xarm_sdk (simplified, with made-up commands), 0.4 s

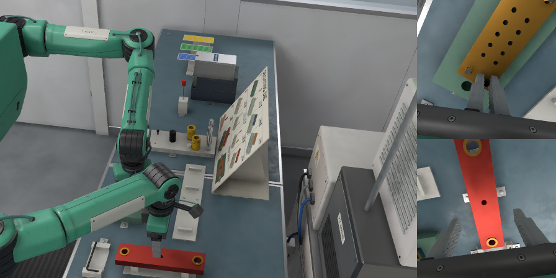R 643 -269 135, 0 -1 -100, 0 -100 1, 78. L 525 -58 62, -1 1 -100, 92 40 -1, 8. Base. Camera 766 -979 1070, -2 77 -63, 99 9 7
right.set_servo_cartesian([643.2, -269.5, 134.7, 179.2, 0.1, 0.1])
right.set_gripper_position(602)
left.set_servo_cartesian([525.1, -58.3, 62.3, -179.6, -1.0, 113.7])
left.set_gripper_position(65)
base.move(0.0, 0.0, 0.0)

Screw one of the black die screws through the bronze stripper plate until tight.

right.set_servo_cartesian([643.2, -269.6, 134.7, 179.2, 0.1, 0.1])
left.set_servo_cartesian([525.3, -58.3, 61.9, -179.8, -0.8, 116.0])
left.set_gripper_position(181)
base.move(-0.1, 0.1, 0.0)
